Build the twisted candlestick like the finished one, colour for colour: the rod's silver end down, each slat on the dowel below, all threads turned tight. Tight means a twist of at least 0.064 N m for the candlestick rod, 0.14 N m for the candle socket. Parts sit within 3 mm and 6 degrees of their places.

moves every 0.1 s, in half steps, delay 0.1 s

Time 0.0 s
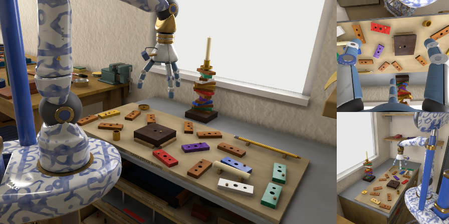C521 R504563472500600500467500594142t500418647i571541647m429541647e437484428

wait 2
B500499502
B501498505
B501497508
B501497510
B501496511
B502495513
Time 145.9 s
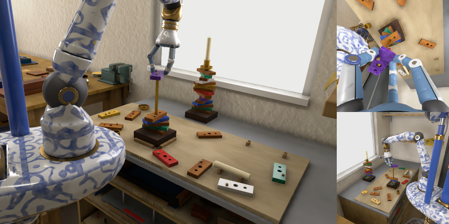C521 R505554500492598483599506491025t500457649i506505646m492505647e469477442

hold
R500508500503500499500
R499518497
R499536497503498499500
R500554500
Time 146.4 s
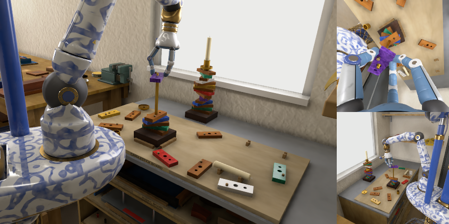C521 R504559500493599485599506492025t500457649i506505646m492505647e469477441

R500570500503500499500
R500576500
R500580500503500499500
R500580500
R500572500503500499500
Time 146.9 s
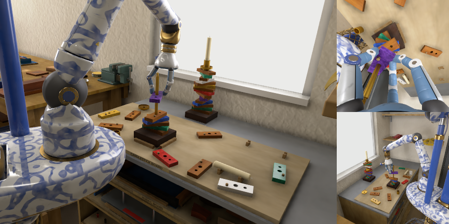C521 R504577500493599486599506492025t500457649i506505646m492504647e473479444

R500558500
R500540500
R500524500
R500514500
R500512500498502499500
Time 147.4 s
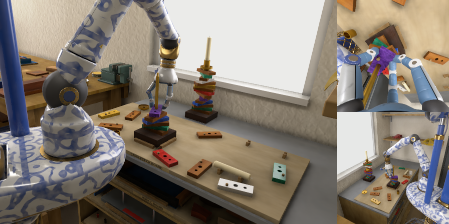C521 R504589500493599487599506492025t500457649i506505646m492504647e478483447

R501512498497502501500
R503510499497504501500
hold
R500500500
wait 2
Rt500511498i500499500m501500500
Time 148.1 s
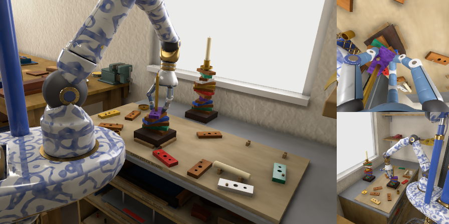C521 R505591500493599486599506489025t500456649i506505646m492504646e479484449

Rt500499500i499500500m501500500
Ri501500500m499500500
Rt500498500i502499499m498499499
Rt500498500i503500500m497500500
R499498502t500498500i503501500m497501500
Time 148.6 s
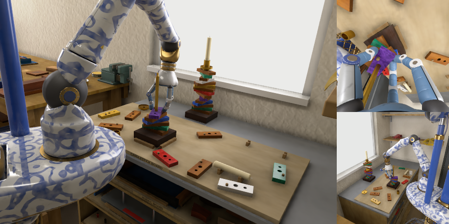C521 R505591500493599486599505489028t500454649i507506646m491506646e479484449

R501490506t500494499i513506500m487507500
R501482513t500491498i521511500m480512500
R504472534t500488498i528515500m474515500e510510511
R509468556498498499500t500486499i526514500m475514500
R511488579498490499500t500487499i521511500m481511500
